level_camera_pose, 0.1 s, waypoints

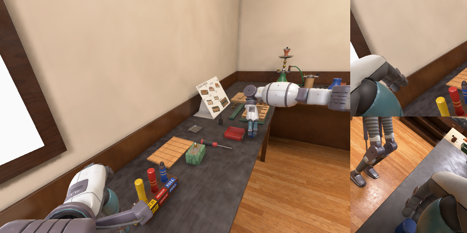R 443 558 938, 1 100 -1, -42 0 -91, 42, tips 21 27 153, 34 89 155, 9 89 155. L -181 328 289, 1 89 46, 48 40 -78, 119, tips 22 14 152, 30 -130 154, 6 -130 154. Base. Camera 592, -4 40 92, 100 10 0
R611639484501600499458500409042t500500500i500500500m500500500 L455582322501589546548540422119t500500500i500500500m500500500 B500500500

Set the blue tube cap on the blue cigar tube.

R611639484501600500458500409038t500504500i500498500m500498500
